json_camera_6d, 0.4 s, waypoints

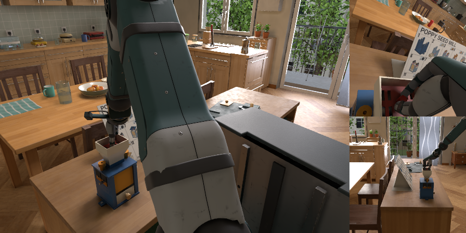R -220 91 862, -14 91 38, -20 -40 89, 3, tips 15 33 124, 16 57 125, 7 45 62. Base. Camera 1474, 1 -91 -42
{"arm": {"position": [-0.220, 0.091, 0.862], "rotation": [-0.970, -0.050, -0.239, -0.200, -0.403, 0.893], "gripper": 0.003, "thumb": [0.015, 0.033, 0.124], "index": [0.016, 0.057, 0.125], "middle": [0.007, 0.045, 0.062]}, "base": [0.000, 0.000, 0.000]}

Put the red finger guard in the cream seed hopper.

{"arm": {"position": [-0.220, 0.091, 0.862], "rotation": [-0.969, -0.051, -0.241, -0.201, -0.403, 0.893], "gripper": 0.010, "thumb": [0.015, 0.028, 0.124], "index": [0.015, 0.062, 0.125], "middle": [0.006, 0.045, 0.062]}, "base": [0.000, 0.000, 0.000]}
